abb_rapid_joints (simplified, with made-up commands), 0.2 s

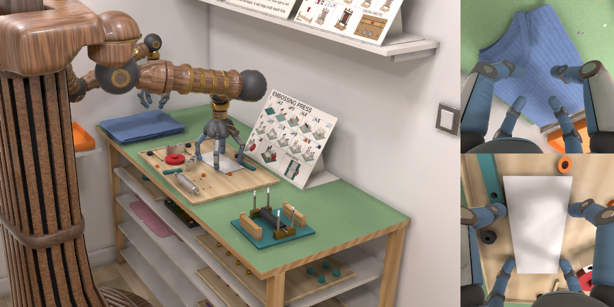R joints 19 80 -109 88 80 -71 -61, 664 17 29, 0 0 -100, -69 72 0, 144, tips 0 -82 179, 82 0 179, -1 82 179, -82 0 179. L joints 62 48 -58 94 45 -116 98, 665 508 136, 0 0 -100, 0 -100 0, 70, tips 0 45 179, 45 0 179, 0 -45 179, -45 0 179. Torso joints 372. Base. Camera -706 -1751 1030, 57 71 -40, 78 -62 1
T_ROB_R: MoveAbsJ [18.5,79.9,-109.2,88.2,79.8,-70.7,-60.9], v10, fine, tool0;
T_ROB_R: g_MoveTo 144.2;
T_ROB_R: Set_thumb [0.0,-81.6,178.6];
T_ROB_R: Set_index [81.7,0.0,178.6];
T_ROB_R: Set_middle [-0.5,82.2,179.2];
T_ROB_R: Set_ring [-81.9,-0.3,179.1];
T_ROB_L: MoveAbsJ [62.0,48.3,-58.0,93.7,44.6,-115.7,98.4], v10, fine, tool0;
T_ROB_L: g_MoveTo 70.3;
T_ROB_L: Set_thumb [0.0,45.0,178.9];
T_ROB_L: Set_index [44.9,0.0,178.9];
T_ROB_L: Set_middle [0.0,-44.9,178.9];
T_ROB_L: Set_ring [-44.9,0.0,178.8];
Set_torso [371.7];
Set_base [0.0,0.0,0.0];

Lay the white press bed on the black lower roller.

T_ROB_R: MoveAbsJ [18.4,79.8,-109.2,87.9,79.7,-70.7,-60.9], v10, fine, tool0;
T_ROB_R: g_MoveTo 144.5;
T_ROB_R: Set_thumb [0.0,-81.8,178.6];
T_ROB_R: Set_index [81.9,0.0,178.8];
T_ROB_R: Set_middle [-0.6,82.1,179.2];
T_ROB_R: Set_ring [-81.7,-0.2,179.1];
T_ROB_L: g_MoveTo 70.1;
T_ROB_L: Set_thumb [0.0,44.9,179.2];
T_ROB_L: Set_index [44.6,0.0,179.3];
T_ROB_L: Set_middle [0.0,-44.6,179.3];
T_ROB_L: Set_ring [-44.6,0.0,179.3];
Set_base [-0.1,0.0,0.0];
